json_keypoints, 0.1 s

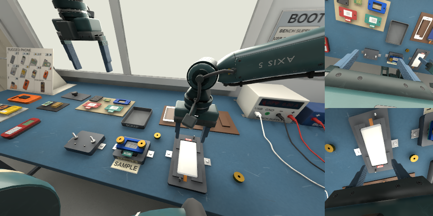R 372 -12 65, 0 0 -100, -2 100 0, 70. L 418 327 258, 0 0 -100, 0 -100 0, 110. Base. Head 13 35. Camera 115 21 348, 80 19 -57, 23 -97 0
{"right": {"points": [372.1, -11.7, 185.0, 373.2, -56.9, 65.1, 371.3, 33.4, 65.0]}, "left": {"points": [418.4, 327.3, 378.1, 418.5, 262.4, 258.1, 418.4, 392.4, 258.2]}, "base": [0.0, 0.0, 0.000], "head": [0.235, 0.606]}

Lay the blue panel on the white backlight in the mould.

{"right": {"points": [424.7, -8.2, 199.0, 426.5, -54.4, 79.4, 423.8, 35.9, 78.6]}, "left": {"points": [418.7, 327.4, 377.9, 418.8, 262.4, 257.9, 418.7, 392.4, 258.0]}}
